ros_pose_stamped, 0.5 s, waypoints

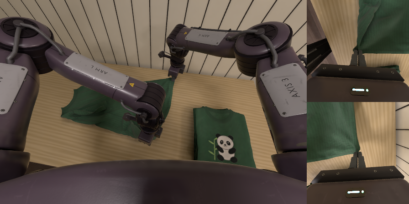R 639 -120 169, 7 -1 -100, 92 -40 7, 2. L 297 11 175, 0 0 -100, 92 -40 0, 2. Base. Head 0 58. Camera 126 -1 738, 53 0 -85, 0 -100 0
right_pose: {position: {x: 0.6386, y: -0.1200, z: 0.1688}, orientation: {x: 0.835, y: 0.549, z: 0.024, w: 0.024}}
right_gripper: {position: 0.0023}
left_pose: {position: {x: 0.2966, y: 0.0111, z: 0.1750}, orientation: {x: 0.836, y: 0.549, z: 0.002, w: 0.000}}
left_gripper: {position: 0.0022}
base: {forward: 0.0000, left: 0.0000, turn_left: 0.000}
head: {pan: -0.003, tilt: 1.012}

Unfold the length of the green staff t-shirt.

right_pose: {position: {x: 0.6364, y: -0.1306, z: 0.1414}, orientation: {x: 0.816, y: 0.576, z: 0.038, w: 0.038}}
right_gripper: {position: 0.0012}
left_pose: {position: {x: 0.2806, y: -0.0206, z: 0.1449}, orientation: {x: 0.819, y: 0.574, z: -0.001, w: 0.001}}
left_gripper: {position: 0.0000}
head: {pan: -0.005, tilt: 1.011}
